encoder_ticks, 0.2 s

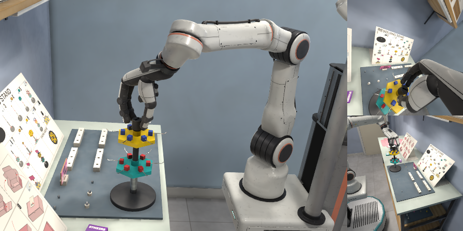R joints -32 -2 92 -69 103 51, 533 143 280, 0 -1 -100, 66 -76 1, 38, tips 21 38 177, 34 96 178, 9 98 178, -14 58 83, -31 58 75. Torso joints 334. Base. Camera 543 1111 721, -11 -91 -40, -99 8 9
1683,2021,3096,1262,3215,2625,38,21,38,177,34,96,178,9,98,178,-14,58,83,-31,58,75,334,0,0,2048

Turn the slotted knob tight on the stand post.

1717,1940,3177,1389,3014,2505,38,21,37,176,33,96,178,9,97,178,-14,57,87,-30,56,81,334,0,0,2048
